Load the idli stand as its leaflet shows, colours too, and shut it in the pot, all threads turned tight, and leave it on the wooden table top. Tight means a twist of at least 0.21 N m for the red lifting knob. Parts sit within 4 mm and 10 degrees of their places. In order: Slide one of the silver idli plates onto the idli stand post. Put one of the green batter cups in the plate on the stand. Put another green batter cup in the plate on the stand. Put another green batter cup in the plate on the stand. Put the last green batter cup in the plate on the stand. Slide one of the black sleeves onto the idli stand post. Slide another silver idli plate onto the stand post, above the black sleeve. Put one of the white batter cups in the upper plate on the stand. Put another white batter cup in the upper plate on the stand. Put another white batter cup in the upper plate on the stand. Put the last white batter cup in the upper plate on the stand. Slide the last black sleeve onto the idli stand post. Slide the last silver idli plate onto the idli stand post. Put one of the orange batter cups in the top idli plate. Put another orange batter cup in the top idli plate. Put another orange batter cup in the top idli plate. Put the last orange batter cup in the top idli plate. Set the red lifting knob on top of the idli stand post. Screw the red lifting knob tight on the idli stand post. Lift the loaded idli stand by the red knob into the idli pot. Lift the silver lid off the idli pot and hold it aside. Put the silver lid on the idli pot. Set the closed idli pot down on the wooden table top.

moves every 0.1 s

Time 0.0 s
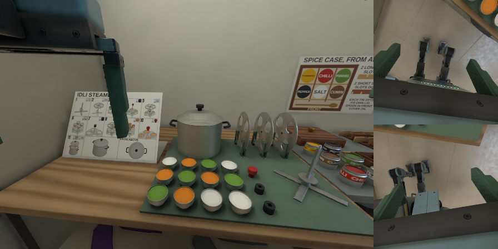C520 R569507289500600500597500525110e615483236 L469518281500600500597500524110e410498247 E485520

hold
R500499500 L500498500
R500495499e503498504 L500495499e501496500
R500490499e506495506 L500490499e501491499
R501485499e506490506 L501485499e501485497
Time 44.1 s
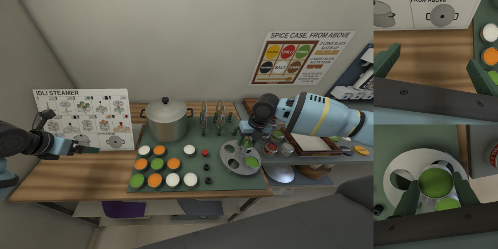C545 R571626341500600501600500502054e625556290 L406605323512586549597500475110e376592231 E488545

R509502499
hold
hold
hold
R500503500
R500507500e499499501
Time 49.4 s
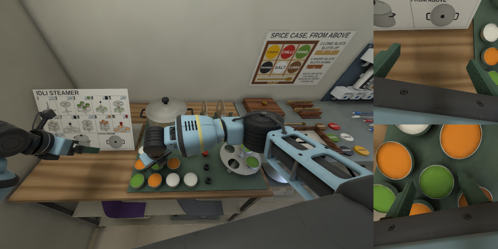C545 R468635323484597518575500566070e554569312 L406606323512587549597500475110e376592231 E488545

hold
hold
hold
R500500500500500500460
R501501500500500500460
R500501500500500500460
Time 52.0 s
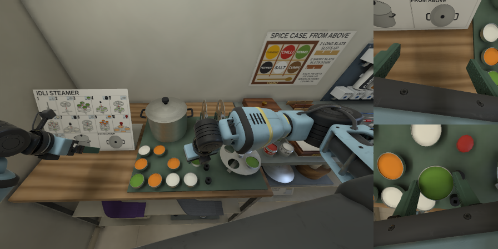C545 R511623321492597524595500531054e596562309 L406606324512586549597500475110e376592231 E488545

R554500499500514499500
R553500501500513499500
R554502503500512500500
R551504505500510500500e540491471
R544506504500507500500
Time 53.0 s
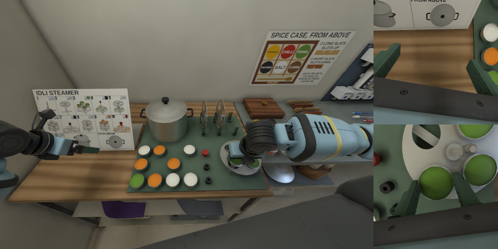C545 R553625322500597524600499502054e626558288 L406605323512587549597500475110e376592231 E488545

hold
hold
R499503501
R499507501
R499511501
R499513501
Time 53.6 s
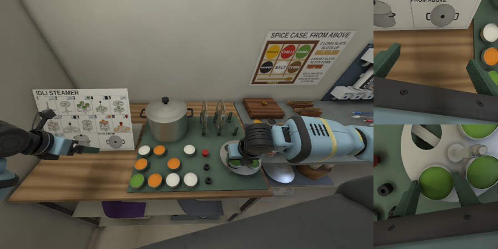C545 R553628322500597524600499502054e626559289 L406605323512587549597500475110e376592231 E488545

R500511500
R500508500
hold
hold
hold
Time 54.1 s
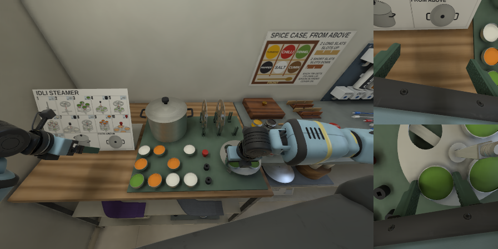C545 R552632323500597524600500502054e625560289 L406605323512587549597500475110e376591231 E488545

R500501500500500500516
hold
hold
hold
R500499500
R500494500
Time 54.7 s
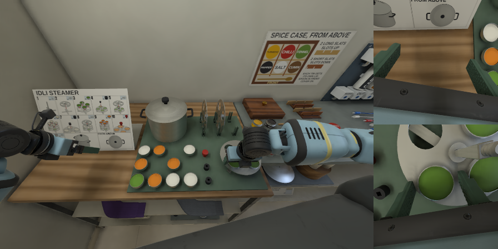C545 R552631322500597524600500502070e625561289 L406605323512587549597500475110e376592231 E488545

R499487500
R495476499499502501500
R488470498498504501500e494488509
R473479495497507501500
R458491492496511501500
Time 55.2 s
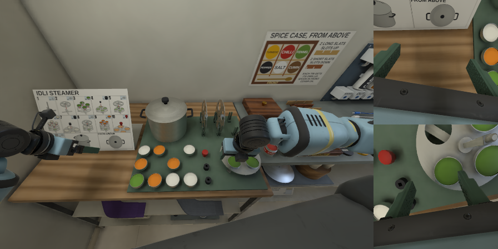C545 R547621322500597522600501496070e622557293 L406605324512586549597500475110e376592232 E488545

R450499490495512501500
R449501491495512501500
R449503490495511501500e450509526
R449503490496510501500e450508522
R450503491497509501500e451509518
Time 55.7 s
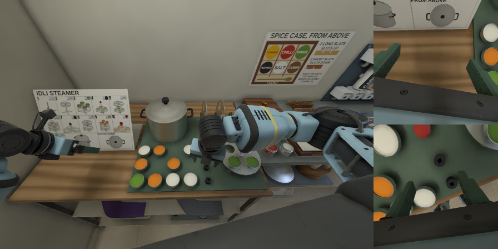C545 R517622316502599513596501473070e596563308 L406606324512587549597500475110e376591231 E488545

R449504491497508502500e450511514
R450503491497507502500e451509509
R449504491497507501500e450508506
R449505491497508501500e449508502
R449505491497508501500e451508499
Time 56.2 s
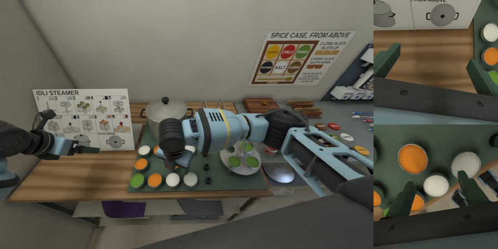C545 R489624311502600507591501459070e568568313 L406606323512587549597500475110e376592231 E488545

R449503491498508502500e452506496
R450504490497508502500e452506494
R450503491497507501500
R450504491498507501500
R453506492498506502500
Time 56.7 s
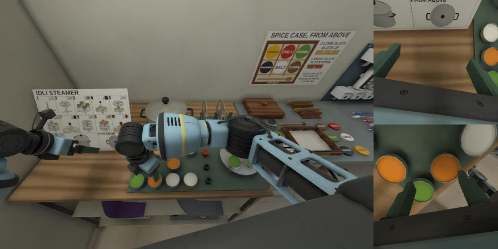C545 R462626306501600501584500446070e542571309 L406605323512587549597500475110e376592231 E488545

R460509493499505501500
R472508496
R484506498500501501500
R493504500
R498502500
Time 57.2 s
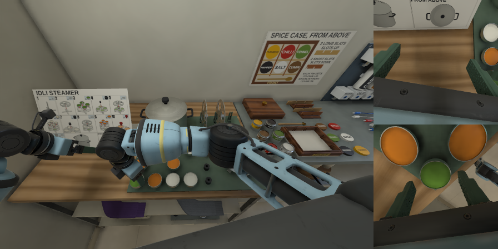C545 R451629304500600500582500443070e529572303 L406605323512587549597500475110e376592231 E488545

hold
hold
R500503500
R500507500500499500500
R500512500e500502499
R500515500
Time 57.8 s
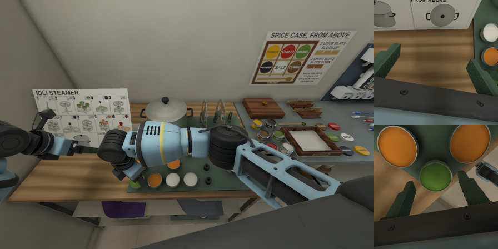C545 R451632304500600500583500444070e529573303 L406605323512587549597500475110e376592231 E488545

R500513500
R500510500
hold
hold
hold
R500500500500500500460
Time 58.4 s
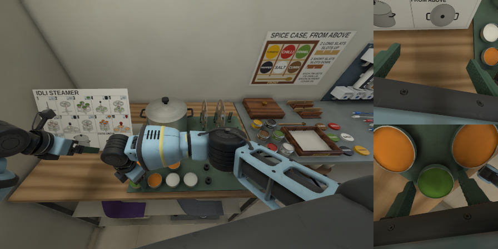C545 R451636304500600500583500444070e529575302 L406605323512587549597500475110e376592231 E488545

R500501500500500500460
R500501500500500500460
R500501500500500500460
R500501500500500500490
R500501500500500500490
R500501500500500500490
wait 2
R500494500
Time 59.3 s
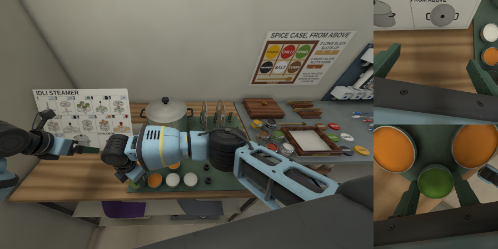C545 R451636304500600500583500444054e529575302 L406605323512587549597500475110e376592231 E488545

R501486500
R504473502500499500500
R509466505500498500500
R524473512500495500500e524486515
R540488520500493500500e539492518
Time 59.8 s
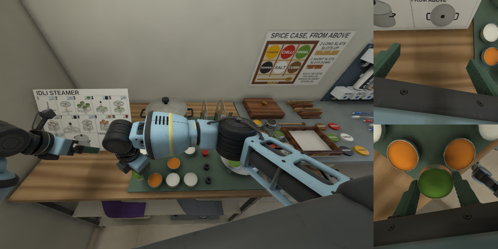C545 R459624308500600501586501448054e534570307 L406606324512586549597500475110e377592232 E488545

R548496525500492500500e547497517
R549499525499491500500e548498513
R549499524500491499500e547497510
R549499524500491499500e547496507
R549500524500491500500e547496504
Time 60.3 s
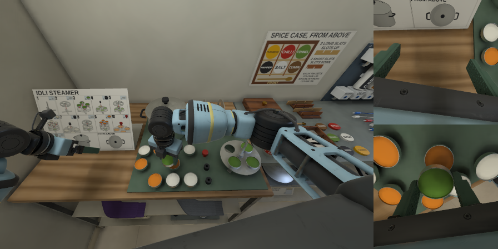C545 R486623321500600500593500464054e560568313 L406605323512587549597500475110e377592231 E488545

R549499525500491500500e546495501
R549500525500491499500e543495498
R549500525500492500500e542494496
R549499525500492500500e541493494
R549500524500491500500e538494492
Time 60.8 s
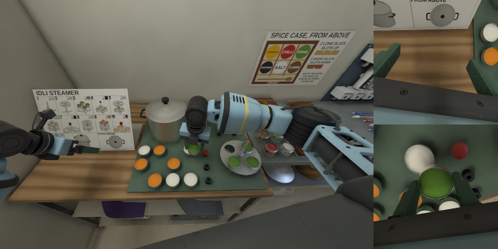C545 R512623335500600500598500479054e584565312 L406605323512587549597500475110e376592231 E488545

R550499523500491500500e537494490
R551499520500491500500e537493488
R552501513500491499500e538494486
R553502506500490499500e539495482
R550504500500491500500e538496480
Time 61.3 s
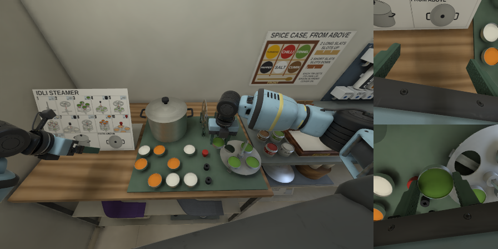C545 R537623342500600500600500495054e605562304 L406606323512587549597500475110e376592231 E488545

R545505498500494500500e533495480
R533507498500497499500
R520505500500498500500
R508504500
hold
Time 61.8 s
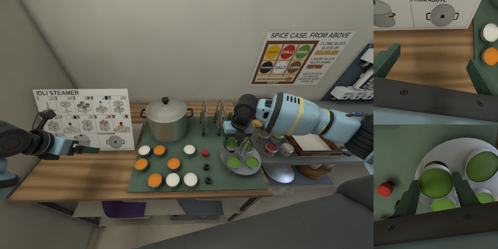C545 R552626341500600500600500502054e616561297 L406606323512587549597500475110e376592231 E488545

R500499500
hold
R500500500
R500504500
R500508500
R500511500
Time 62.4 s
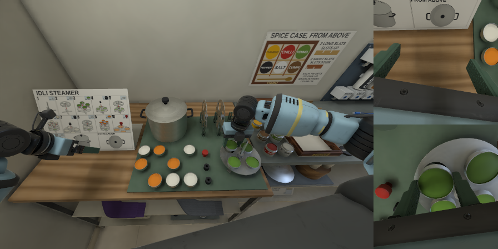C545 R553628341500600500600500502054e616561297 L406606323512587549597500475110e376592231 E488545

R500512500
R501511500
R501509500
R500504500
hold
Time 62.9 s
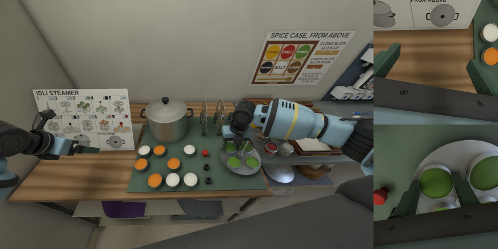C545 R553632341500600500600500502054e615564297 L406606323512587549597500475110e376592231 E488545

R500500500
hold
R500500500500500500516
hold
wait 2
R500499500
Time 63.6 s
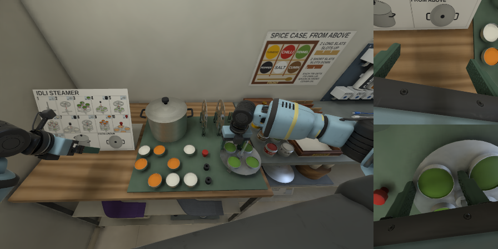C545 R553633341500600500600500502070e615564297 L406606323512587549597500475110e376592231 E488545

R500494500
R499486500
R495476497500496500500
R488470491500491500500
R476479483500482500500
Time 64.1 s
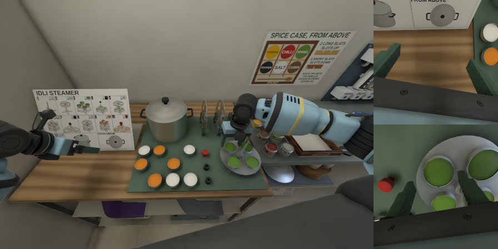C545 R550623340500600500600500508070e615560298 L406606323512587549597500475110e376592231 E488545

R464494476500473500500e484498512
R458504472500468499500
R457508471500467500500
R461514473500471500500
R467518477500475500500
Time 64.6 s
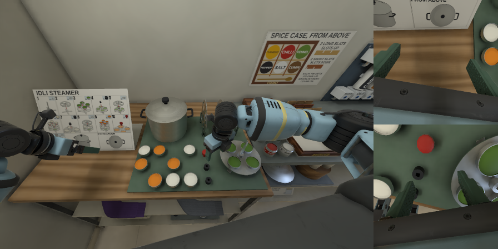C545 R530625326500600501581500559070e604563305 L406606323512587549597500475110e376592231 E488545

R477517485500484500500
R487513491500492500500
R495506496500497500500
hold
R500500500
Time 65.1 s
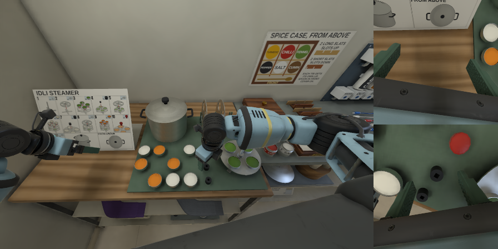C545 R523630321500600501570499571070e598566306 L406605323512587549597500475110e376592231 E488545

hold
R500501500500500500472
R501503500
R501507500499500500500
R502514500
R502518499e500505499
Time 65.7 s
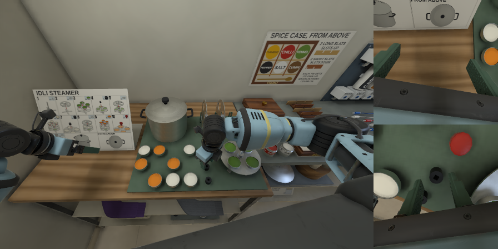C545 R523632321500600500570500571042e599568306 L406606323512587549597500475110e376592231 E488545

R501515499
R500510500
hold
R500502500
hold
hold
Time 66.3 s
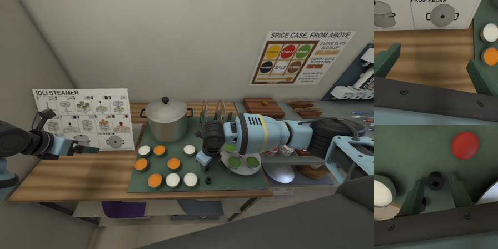C545 R523638320500600500570500571042e598569306 L406605323512587549597500475110e376591231 E488545

R500500500500499500460
R500501500500499500460
R500501500500500500464
hold
hold
hold
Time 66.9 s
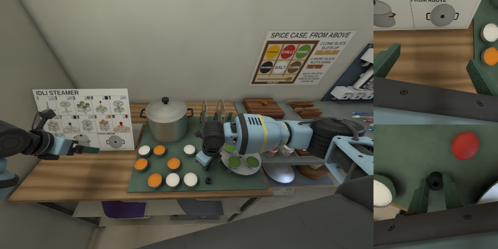C545 R523638321500600500570500572024e598569306 L406605323512587549597500475110e376592231 E488545

hold
R500494500
R501486500
R504473502
R508463504500501500500
R517459508499502500500
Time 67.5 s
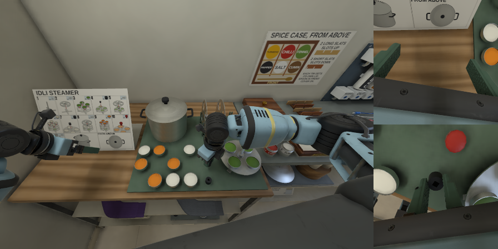C545 R525630321500600500570500572024e601565306 L406605323512587549597500475110e376591231 E488545

R526459511e523476493
R532461514500501500500e526476490
R534464515500501500500e526479487
R536467516500502500500e525482486
R537469517
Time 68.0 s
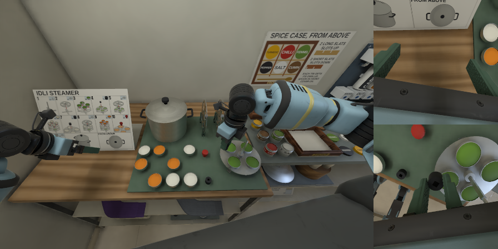C545 R542608329500600500572500569024e614553300 L406605324512586549597500475110e376592231 E488545

R538474517
R534480515
R526489512
R516497507
R508500504500501500500
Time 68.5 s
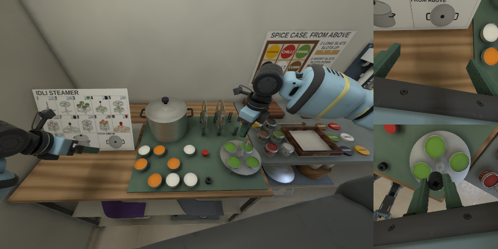C545 R558598336500600500572500569024e622549293 L406605323512587549597500475110e376591231 E488545

hold
hold
hold
R502501497500499499500
R505502493
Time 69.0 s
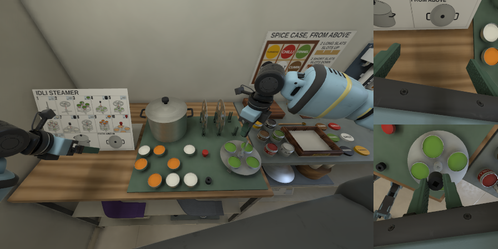C545 R559599336500600500573500569024e623549293 L406605323512587549597500475110e376591231 E488545

R509505490500499499500
R510507489500499499500
R507509492500499499500
R502509497
R501508500
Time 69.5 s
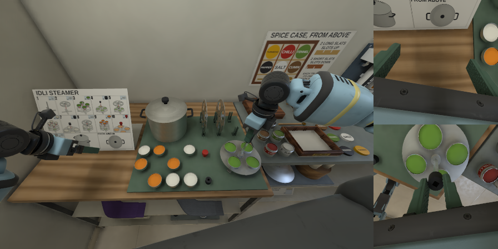C545 R562602331502600500571499570024e626550289 L406605323512587549597500475110e376591231 E488545

R500506501
R500503500
R500501500
hold
hold
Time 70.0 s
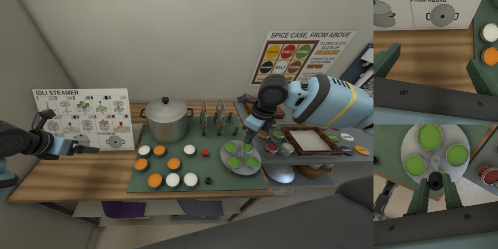C545 R562604332502600500571499570024e626551289 L406605323512587549597500475110e376591231 E488545

R500505500
R500511500
R500521500
R501530500e499507499
R501537500e498508500
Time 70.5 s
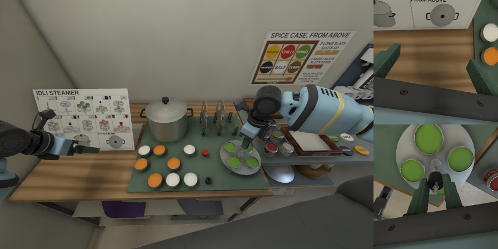C545 R562615332502600500571499570024e626554289 L406606324512586549597500475110e376592231 E488545

R501537501
R501530501
R501518501
R501509500
hold
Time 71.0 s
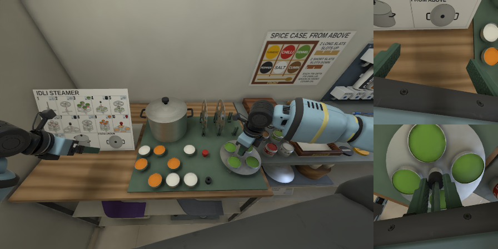C545 R562626332501600500571499570024e625558289 L406606324512586549597500475110e377592231 E488545

hold
R501501500500500499522
hold
R500500500
hold
R499495500500499500500
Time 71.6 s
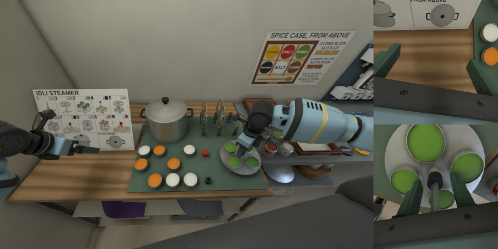C545 R563626332502600500571499570046e625558289 L406606323512587549597500475110e376592231 E488545

R499490500500497500500
R500478500500494500500
R500464500500489500500
R500455502501486501500
R500452505502484503500
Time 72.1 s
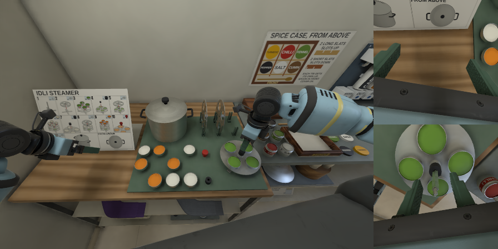C545 R562612332501600501560498580046e626553289 L406606324512586549597500475110e376592231 E488545

R500460513504482507500
R499476524507482513500
R499490532510483517500e510497489
R499497536512483518500
R499500538513483519500
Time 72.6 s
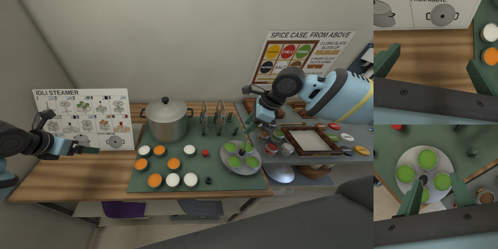C545 R562599345476596512531496595046e631550284 L406605323512587548597500475110e376591231 E488545

R499503538513484519500
R500507539514485518500
R500512539516485518500
R500518541517486518500
R499523542517487517500
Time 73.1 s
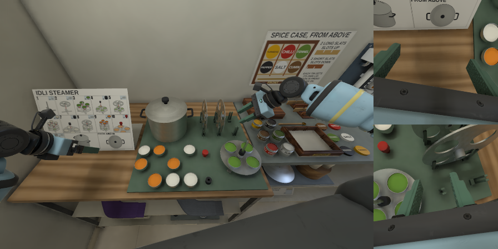C545 R562603363444580522509480598046e630557284 L406605323512587549597500475110e376591231 E488545

R495527540516489515500
R487529535513492512500
R484526527509495508500e472523517
R487518517506498504500
R492510509503499502500
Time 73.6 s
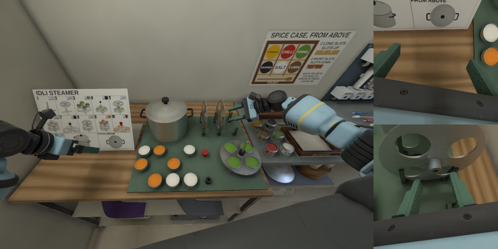C545 R556617382424559527500458591046e617570293 L406605323512586549597500475110e376591231 E488545

R496506502501500501500
R499501500
hold
hold
R497503501500500500494
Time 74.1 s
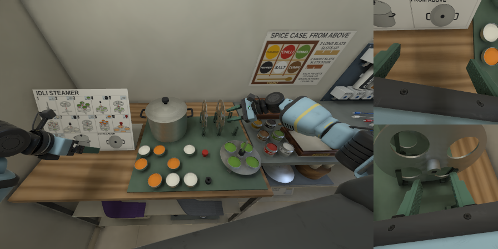C545 R555618383424558528500457590046e616571294 L406606323512587549597500475110e376592231 E488545

R493505502
R487507502499499499500
R484507503
R486505502
R491503501
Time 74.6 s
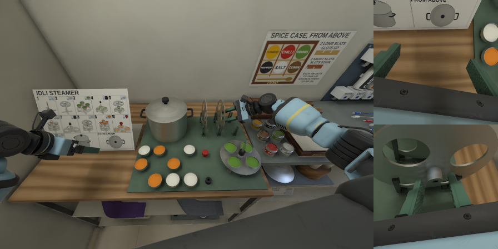C545 R549621384424559526499458591040e612573296 L406606323512587549597500475110e377592231 E488545

R496501501
hold
hold
hold
R499500500500500500460
hold
